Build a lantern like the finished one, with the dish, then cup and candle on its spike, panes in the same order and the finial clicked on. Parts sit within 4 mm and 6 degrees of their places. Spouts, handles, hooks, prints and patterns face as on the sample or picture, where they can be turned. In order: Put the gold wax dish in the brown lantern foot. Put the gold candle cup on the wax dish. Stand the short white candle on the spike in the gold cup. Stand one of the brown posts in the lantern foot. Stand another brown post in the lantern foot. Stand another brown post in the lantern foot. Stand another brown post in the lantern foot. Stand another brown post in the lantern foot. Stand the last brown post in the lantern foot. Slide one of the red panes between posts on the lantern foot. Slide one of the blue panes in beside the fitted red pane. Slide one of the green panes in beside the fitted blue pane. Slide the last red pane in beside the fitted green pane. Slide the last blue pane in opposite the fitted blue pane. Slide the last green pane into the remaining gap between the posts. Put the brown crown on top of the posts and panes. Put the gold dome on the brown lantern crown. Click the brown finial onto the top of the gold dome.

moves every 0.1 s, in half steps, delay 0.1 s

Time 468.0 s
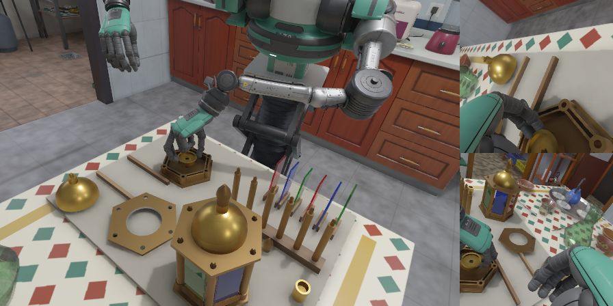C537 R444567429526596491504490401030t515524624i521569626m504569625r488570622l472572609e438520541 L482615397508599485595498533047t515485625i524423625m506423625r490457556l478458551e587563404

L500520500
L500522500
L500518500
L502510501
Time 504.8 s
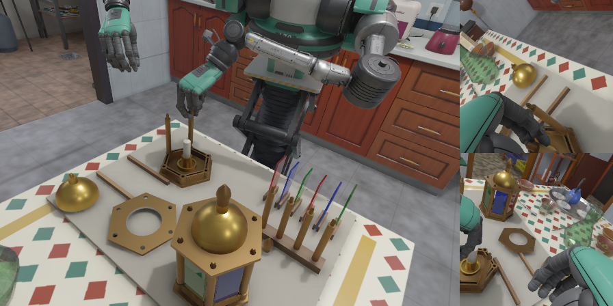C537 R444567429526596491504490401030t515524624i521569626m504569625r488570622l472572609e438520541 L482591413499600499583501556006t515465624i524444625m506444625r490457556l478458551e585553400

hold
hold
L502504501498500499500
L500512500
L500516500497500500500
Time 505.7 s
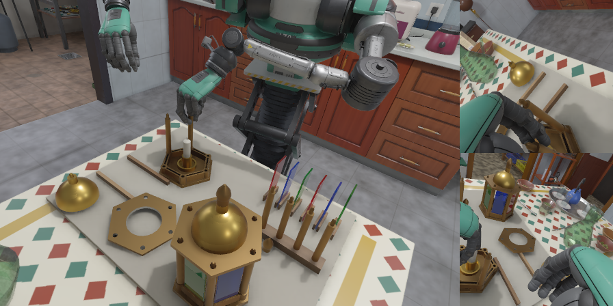C537 R444567429526596491504490401030t515524624i521569626m504569625r488570622l472572609e438520541 L482595413499600497583502556006t515465624i524444625m506444625r490457556l478458551e585554400

hold
hold
L500502500
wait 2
Lt502493498i499504499m500503499
Lt501498500i500501500m500501500
Lt500501500i500499500m500499500
Lt500501500i500499500m500499500
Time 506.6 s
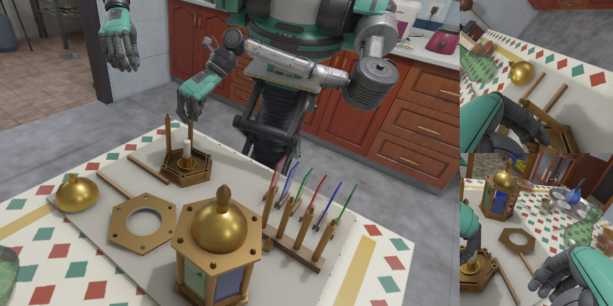C537 R444567429526596491504490401030t515524624i521569626m504569625r488570622l472572609e438520541 L482595413499600497583502556007t516466624i524443626m506444625r490457556l478458551e585554400

Lt500502500i500498500m500498500
Lt500502500i500497500m500497500
Lt500505500i500493500m500493500r500501501l500501501
Lt500510500i500488500m500488500r500500503l500500503
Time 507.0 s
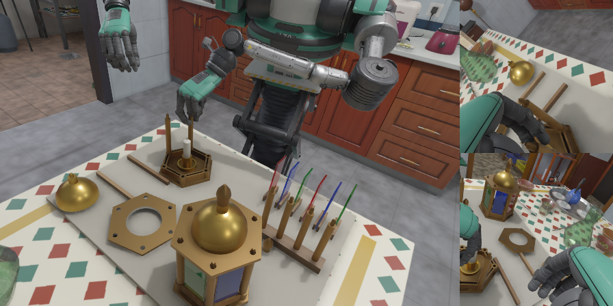C537 R444567429526596491504490401030t515524624i521569626m504569625r488570622l472572609e438520541 L482595413499600498583502556011t515468624i524441626m506442625r490457556l478458551e585554400

Lt500508500r500502506l500501504
Lm500494500r500501503l501503504
Lr500503504l501502504
Li499500500r500502504l501501504
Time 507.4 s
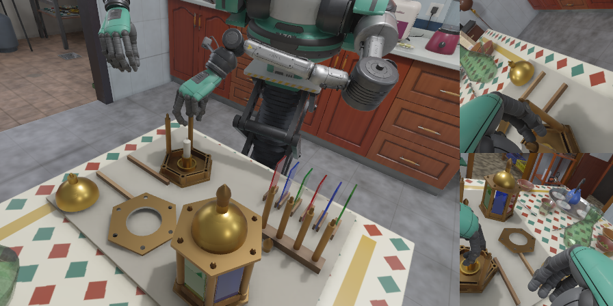C537 R444567429526596491504490401030t515524624i521569626m504569625r488570622l472572609e438520541 L482595413499600498583502556032t515476624i524430626m506430625r490459561l478460555e585554400

L500496500
L500486500r500500502
L502472501r500499501l500500501
L502452501r500499501
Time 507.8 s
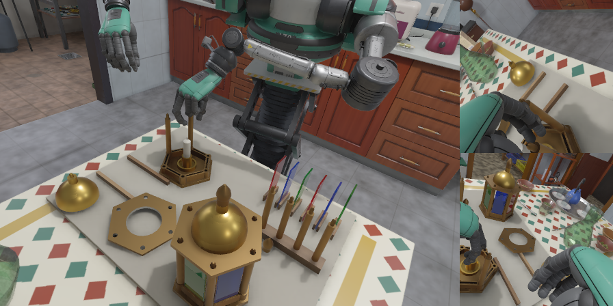C537 R444567429526596491504490401030t515524624i521569626m504569625r488570622l472572609e438520541 L482594413499600497583502556032t515477624i523430626m506430625r490461565l479461559e585554400

L503438500e493468492
L505432494
L513438484
L529462461
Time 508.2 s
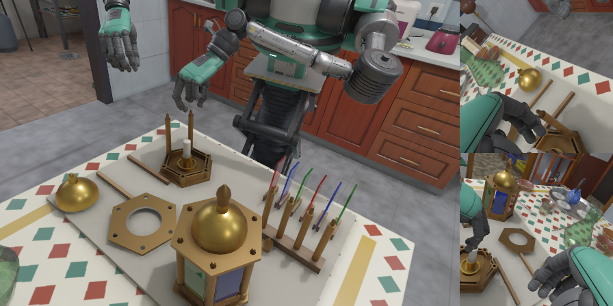C537 R444567429526596491504490401030t515524624i521569626m504569625r488570622l472572609e438520541 L483583412499600497583502556032t515477624i523430626m506430625r490460566l479461560e585549399

L546486440
L560502420
L566506412e581498489
L569510409e583496493
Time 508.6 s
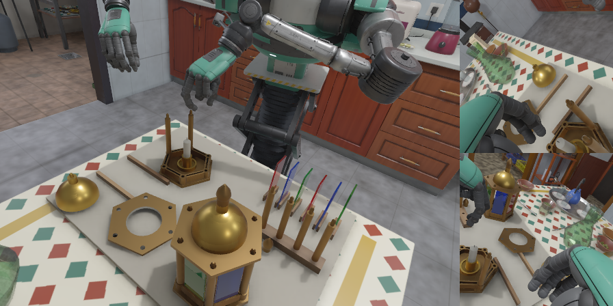C537 R444567429526596491504490401030t515524624i521569626m504569625r488570622l472572609e438520541 L493579399499600498583502556032t515477624i523430626m506430625r490460566l479461560e599547396

L569510409501500498500
L567510410
L569510409
L569510409502500501500
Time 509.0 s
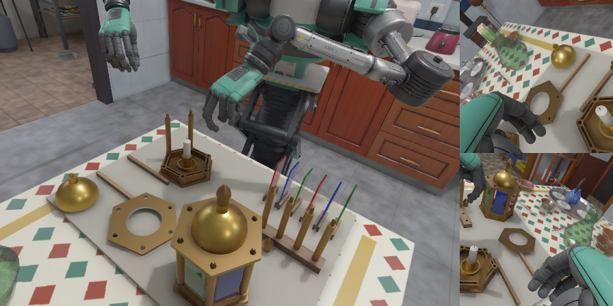C537 R444567429526596491504490401030t515524624i521569626m504569625r488570622l472572609e438520541 L505581382500600498583501556032t515477624i523430626m506430625r490460566l479461560e610547395

L569510409
L567510410
L566510412e539490506
L562508417
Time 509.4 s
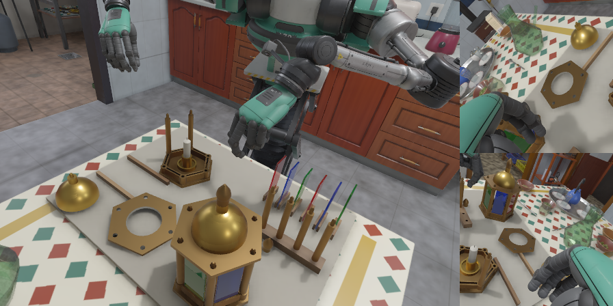C537 R444567429526596491504490401030t515524624i521569626m504569625r488570622l472572609e438520541 L519583364499600499583501556032t515477624i523430626m506430625r490460566l479461560e622547397

L555508426
L537510448
L520512472501500498500
L508508491
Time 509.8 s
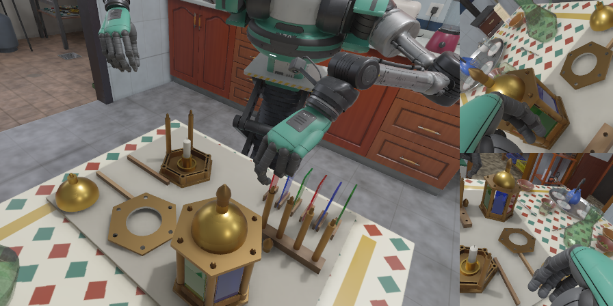C537 R444567429526596491504490401030t515524624i521569626m504569625r488570622l472572609e438520541 L530586348499600500583501556032t515477624i523430626m506430625r490460566l479461560e627546398

L501504498
hold
hold
L499508502t500497500i500504500m500502500
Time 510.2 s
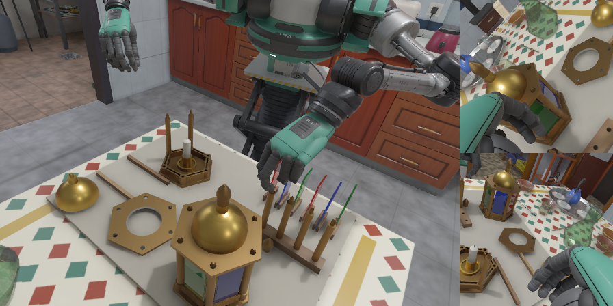C537 R444567429526596491504490401030t515524624i521569626m504569625r488570622l472572609e438520541 L531586347500600500583500556032t515477624i523430626m506430625r490460566l479461560e627547398

L496520502t500495500i500506500m500505500
L496540502i500506500
L497550500499500502500t500496500i500506500m500505500
L498544499t500496500i500506500m500505500
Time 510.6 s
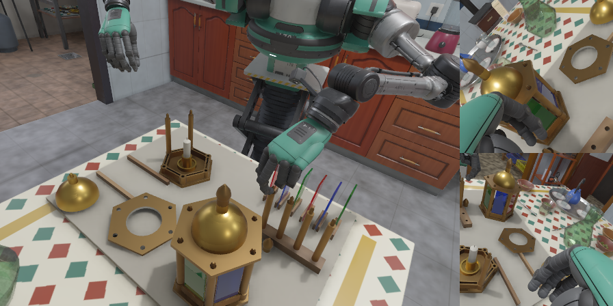C537 R444567429526596491504490401030t515524624i521569626m504569625r488570622l472572609e438520541 L530592348500600500583500556023t515472624i523436626m506434625r490460566l479461560e627549399

L500530500t500496500i500506500m500505500
L499514502t500496500i500506500m500505500
Lt500496500i500506500m500505500
L500500500t499496500i500507499m500505500
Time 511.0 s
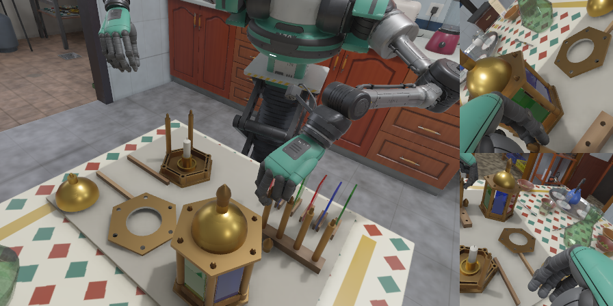C537 R444567429526596491504490401030t515524624i521569626m504569625r488570622l472572609e438520541 L530598348500600500583501556011t516468624i523443626m506441625r490460566l479461560e627551399

Lt499495500m500505500
Lt500497499i500502499m500501499
Lt501492497i499503499m500502498r500500499l500500498
L500498500t502487495i499505498m500505497r500500497l501500497
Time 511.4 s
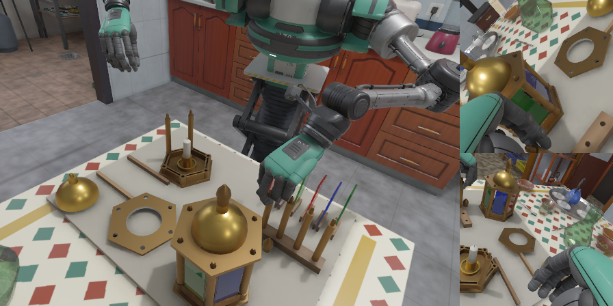C537 R444567429526596491504490401030t515524624i521569626m504569625r488570622l472572609e438520541 L530598348499600500583501556007t515467625i524447626m506443626r490460566l479461560e627551399

L500484500t502487496m500506497
L500468500i498506498m500507497r500500497l501499497
L499446502r500500497
L492430507r500500497l500500498e495470491
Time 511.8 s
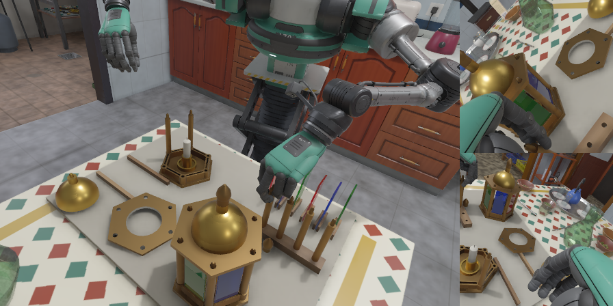C537 R444567429526596491504490401030t515524624i521569626m504569625r488570622l472572609e438520541 L530595347500600500583501556005t516464624i524447625m506443625r490460563l479461556e627550399

L471426520r500500497l500500498
L448438535
L424464552501500498500m499507497r500499497l500499498
L410488561
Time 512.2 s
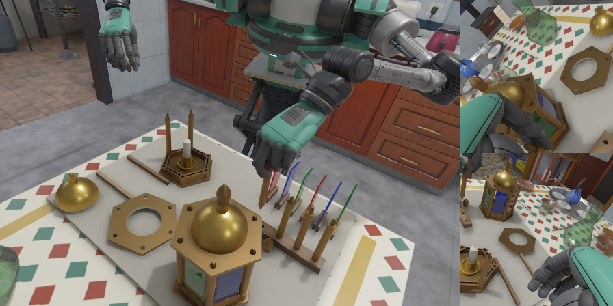C537 R444567429526596491504490401030t515524624i521569626m504569625r488570622l472572609e438520541 L523580352499600500583501556005t516465624i523447626m507443625r491460559l479460553e620545396

L403502563
L403504563r499499499l500499499e424500492
L403504563e420496497
L402504564e416498502
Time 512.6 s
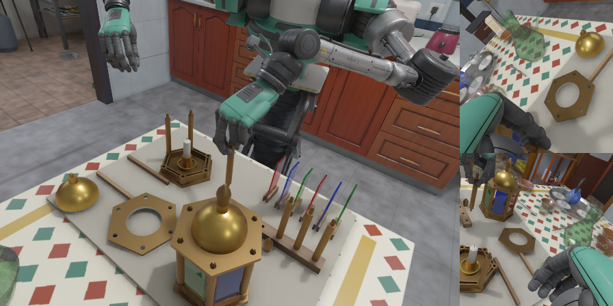C537 R444567429526596491504490401030t515524624i521569626m504569625r488570622l472572609e438520541 L506580364500600500583500556005t516465624i523447626m506443625r490459557l479459552e609545395

L402504564r500499499e413500509
L402506564e412500513
L403502563e410496519
L407506561e412496526
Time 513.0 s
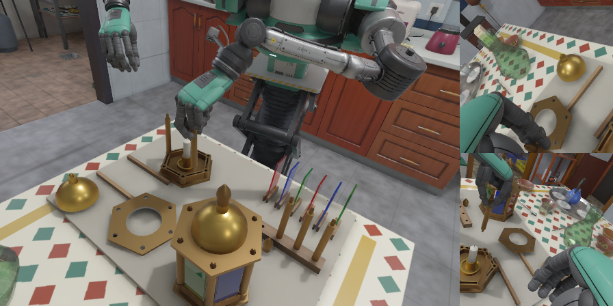C537 R444567429526596491504490401030t515524624i521569626m504569625r488570622l472572609e438520541 L485581377500600500583500556005t516465624i523447626m506443625r490458556l478458551e591545396

L423516551502500501500e427500526
L444528537
L472538519
L489532507
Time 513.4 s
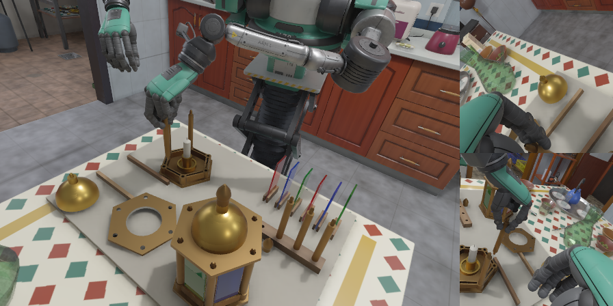C537 R444568429526596491504490401030t515524624i521569626m504569625r488570622l472572609e438520541 L468586388500600500583499556005t516465624i523447626m506443625r490458556l478458551e574546402

L500520500
hold
hold
hold
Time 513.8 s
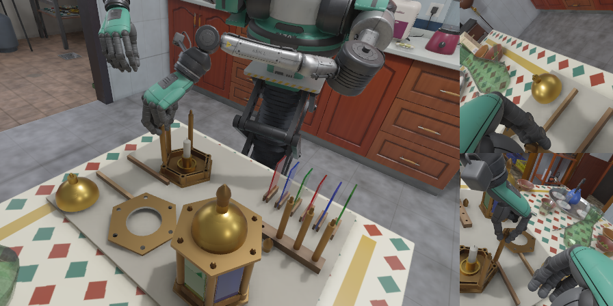C537 R444567429526596491504490401030t515524624i521569626m504569625r488570622l472572609e438520541 L468589388500600500583500556005t516465624i523447626m506443625r490458556l478458551e574547402

L499506504497500503500
L500510510496500505500
L501514508
L500510503499500502500
